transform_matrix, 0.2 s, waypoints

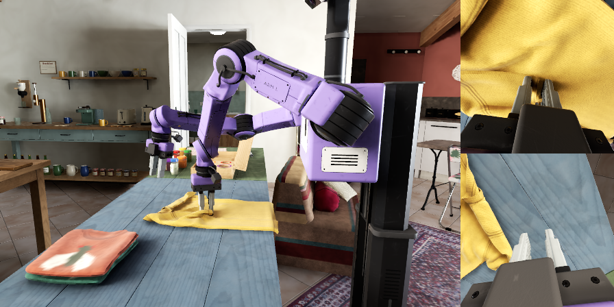R 662 -115 912, 14 2 -99, 94 -33 12, 27. L 451 -20 818, 0 0 -100, -91 -41 0, 21. Base. Camera 223 940 1197, 15 -97 -19, -99 -15 0
right matrix: 0.320 0.937 0.139 0.662 0.945 -0.326 0.022 -0.115 0.066 0.124 -0.990 0.912; gripper: 0.027
left matrix: 0.406 -0.914 0.000 0.451 -0.914 -0.406 -0.001 -0.020 0.000 0.001 -1.000 0.818; gripper: 0.021
base: 0.000 0.000 0.000

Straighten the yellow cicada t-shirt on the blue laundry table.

right matrix: 0.321 0.937 0.139 0.662 0.945 -0.326 0.022 -0.115 0.066 0.124 -0.990 0.912
left matrix: 0.406 -0.914 0.000 0.455 -0.914 -0.406 -0.001 -0.018 0.001 0.001 -1.000 0.817; gripper: 0.018
